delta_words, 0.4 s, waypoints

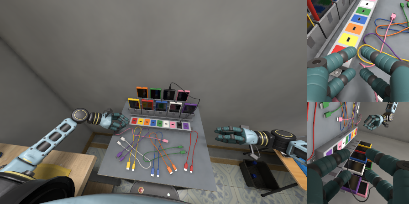R 316 471 213, -94 24 23, -27 -95 -15, 21, tips 19 -18 131, 19 19 131, -19 18 131, -19 -18 131. L -169 529 310, 79 58 18, 22 0 -97, 5, tips 19 12 131, 19 -10 131, -19 -11 131, -19 11 131. Base. Camera 621, 0 74 67, 100 0 0

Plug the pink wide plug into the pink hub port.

R left 90 down 20 tipnear 34 cw 9 tipleft 6i500500500m500500500r500499500 L right 30 near 5 tipaway 1 ccw 15 close 5t500493500i500505499m500506500r500494500 B500500500
